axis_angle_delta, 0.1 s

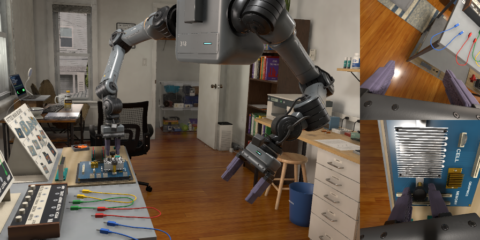R 207 -417 88, 0 0 -100, 98 -19 0, 33. L 192 331 171, 53 -28 -80, -8 -96 28, 94. Camera 858 932 517, -60 -78 -18, -80 60 3

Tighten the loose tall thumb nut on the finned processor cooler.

right position: 0.0 0.0 0.0; rotation: 0.00 0.01 1.00 1.0
